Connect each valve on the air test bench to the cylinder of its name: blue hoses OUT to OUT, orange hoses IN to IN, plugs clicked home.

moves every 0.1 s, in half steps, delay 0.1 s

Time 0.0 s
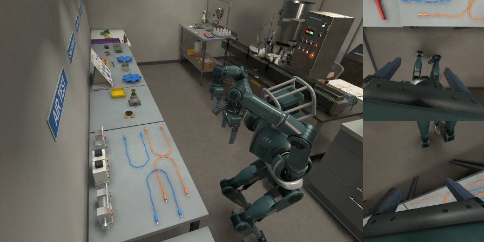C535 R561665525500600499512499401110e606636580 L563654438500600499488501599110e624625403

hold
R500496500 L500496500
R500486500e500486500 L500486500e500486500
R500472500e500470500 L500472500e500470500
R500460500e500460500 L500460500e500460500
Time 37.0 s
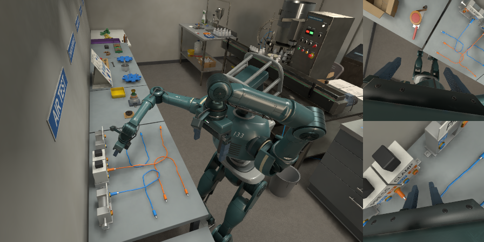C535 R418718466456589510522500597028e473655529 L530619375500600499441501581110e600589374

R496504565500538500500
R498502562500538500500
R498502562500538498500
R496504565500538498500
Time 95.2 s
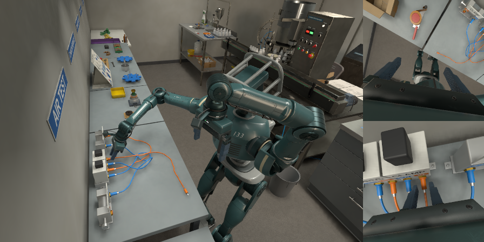C535 R411725465458589481459500591028e476659535 L530619375500600499441501581110e600589374

R561460482500466498500
R576474472502462500500
R587490465502460500500
R593500463500462498500
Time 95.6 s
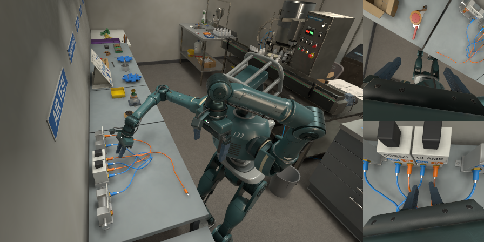C535 R423718462464589472439500579028e480658542 L530619375500600499441501581110e600589374

R597504460500462498500
R597504460502460498500e507496505
R597504460502460498500e500494500
R597502460500462498500e498496496
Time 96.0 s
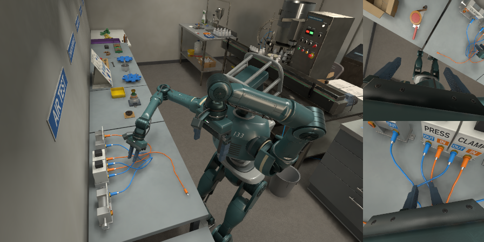C535 R443718454473589464419500559028e482658544 L530619375500600499441501581110e600590374

R597504460500462498500
R597504460502462498500
R599504460502460500500
R597502460500460500500
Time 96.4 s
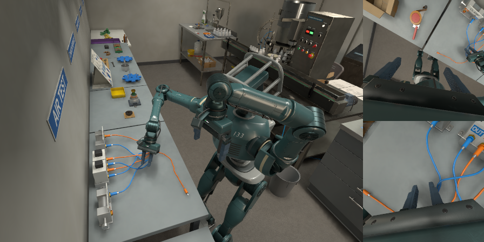C535 R466719445487590459405500531028e480657542 L530619375500600499441501581110e600589374

R597502460500460498500
R597504460500462498500e476494456
R597506460502462500500
R597508460502460500500
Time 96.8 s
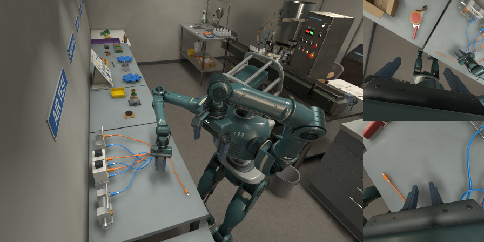C535 R484720437498590457400500505028e476657535 L530619375500600499441501581110e600589374

R595518463500460500500
R591526465500462498500e475512426
R583534468500466498500e479510426
R572536473500470500500
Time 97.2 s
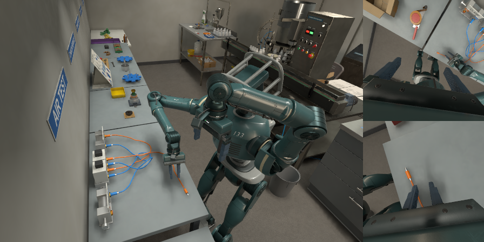C535 R507724429511591459404500474028e470658520 L530619375500600499441501581110e600589374

R554532481500476500500
R535524487500484500500
R518512494
R506504497498498500500
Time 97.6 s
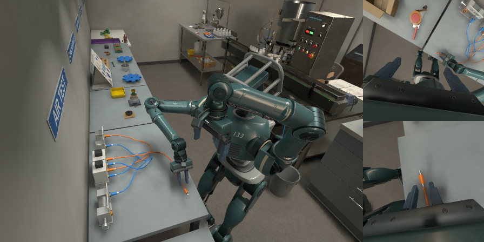C535 R517730425517591462409500459028e468662508 L530619375500600499441501581110e600590374

R500500500
hold
hold
R500502498
R503510494502498500500
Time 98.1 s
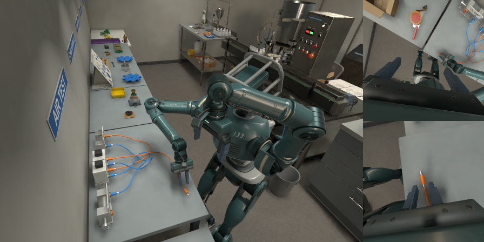C535 R517731425517590461409499459028e468662508 L530619375500600499441501581110e600590374

R509520487
R510530483500498498500
R508536483500498498500
R505534489
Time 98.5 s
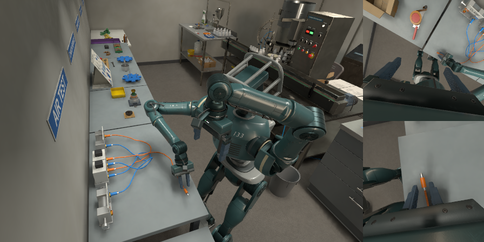C535 R518734422518591462409500458028e467665504 L530619374500600499441501581110e600590374

R504524496
R502512498
R502504500
hold
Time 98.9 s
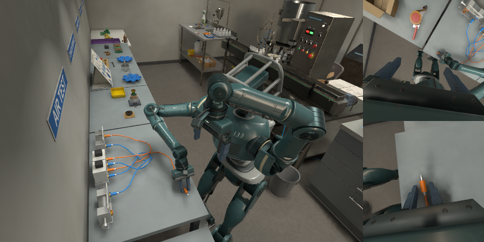C535 R519739421519591462410501457028e468668501 L530619375500600499441501581110e600589374

R500504500500500500472
hold
hold
hold
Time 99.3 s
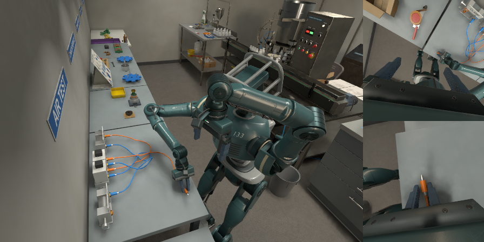C535 R520739421519591462410501457016e468668501 L530619375500600499441501581110e600589374

hold
hold
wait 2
R493486495500504502500
R485464491500510502500
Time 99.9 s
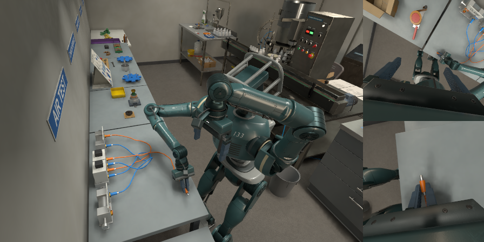C535 R519739421519591462410501457012e468668501 L530619375500600499441501581110e600590374

R479438488500516500500e496458504
R469422487500522500500
R458426480500530500500
R447442475500536500500
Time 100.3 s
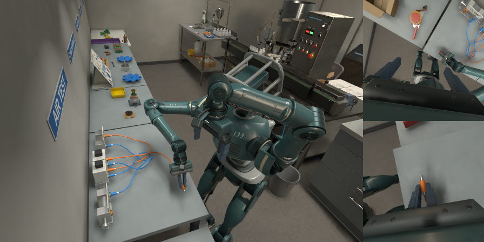C535 R514726418513591460405500470012e467661502 L530619375500600499441501581110e600589374

R439464470500538500500
R437484470500538500500
R437496470500536500500e499494490
R435500470500538500500e500492482
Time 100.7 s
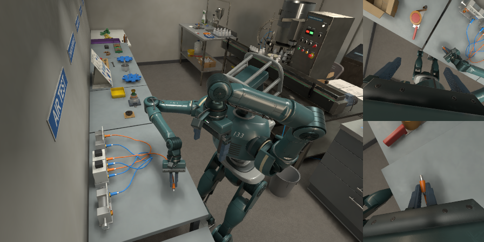C535 R501719412502591458400501497012e467658502 L530619375500600499441501581110e600589374

R437502468500538500500
R437502468500538500500
R437500470500536502500
R437500470500536502500
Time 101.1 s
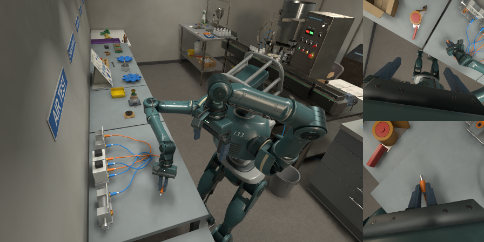C535 R488719405490591460403501525012e467657498 L530619374500600499441501581110e600589373

R437500470500538500500
R437500470500538500500
R437498470500536502500e503496470
R437500472500536502500e504496463
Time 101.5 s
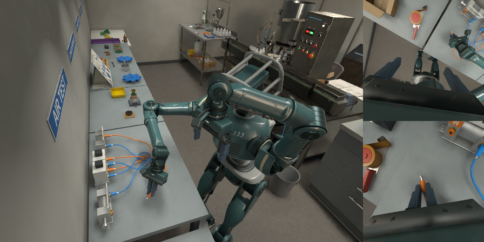C535 R474719399480591464413500550012e467658492 L530619374500600499441501581110e600589373

R437500470500538500500e506500459
R437500470500538500500e508500457
R439500470500538502500
R439502472498538502500
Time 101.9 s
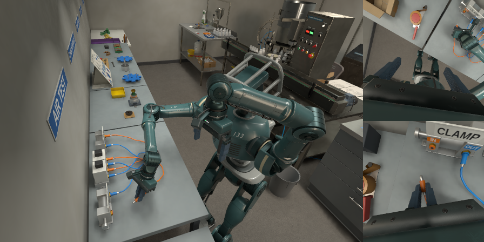C535 R461719393470591471430500572012e469658484 L530619374500600499441501581110e600590374

R443512473498538500500
R449526477500536500500
R460538482500532502500
R469544489500530502500
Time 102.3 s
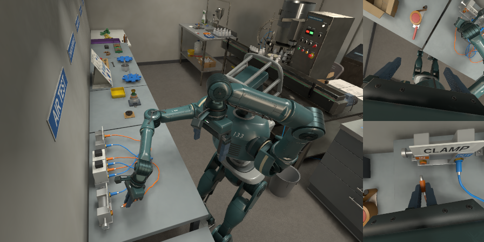C535 R449723387464591480452500588012e471660474 L530619375500600499441501581110e600590374

R479536492500524500500
R487526495500516500500
R494512499
hold
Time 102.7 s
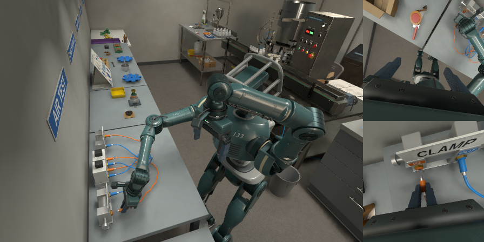C535 R445730385461591486466500594012e474665467 L530619374500600499441501581110e600590374

R500500500
hold
hold
R500500500
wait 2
R496498496500502502500
R489496495
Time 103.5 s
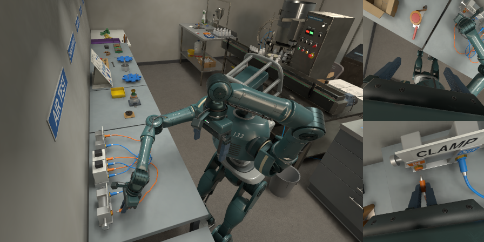C535 R445730385461591486466500594012e474665467 L530619375500600499441501581110e600590374

R487496493
R487498495
R487500495
R487500495
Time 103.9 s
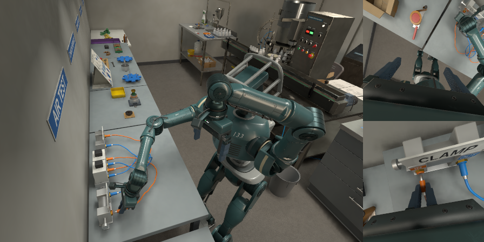C535 R443729384460591487467499594012e475665465 L530619374500600499441501581110e600590374

R490500497
R490500497498500502500
hold
R492500499
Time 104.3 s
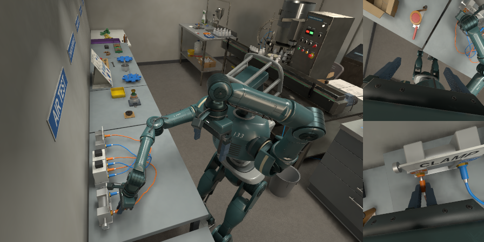C535 R441729384460590486467500594012e476665464 L530619375500600499441501581110e600590374

hold
hold
R481500496
R469500495498500504500
R463498494
